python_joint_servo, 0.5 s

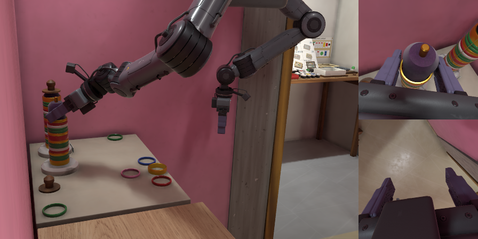R joints -55 9 -12 118 10 -63 6, 80 -215 39, 0 0 -100, 0 -100 0, 94. L joints 21 44 -64 99 20 -45 -124, 558 226 177, 82 0 -58, 0 -100 0, 58. Torso joints 615. Base. Camera 28 1309 519, 14 -95 -29, -99 -15 3
right.servo_j([-0.955, 0.164, -0.217, 2.062, 0.183, -1.093, 0.096])
right.gripper.move(0.094)
left.servo_j([0.364, 0.771, -1.109, 1.722, 0.351, -0.782, -2.160])
left.gripper.move(0.058)
torso.move(0.615)
base.move(0.000, 0.000, 0.000)

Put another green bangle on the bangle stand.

left.servo_j([0.358, 0.776, -1.116, 1.733, 0.367, -0.786, -2.169])
left.gripper.move(0.072)
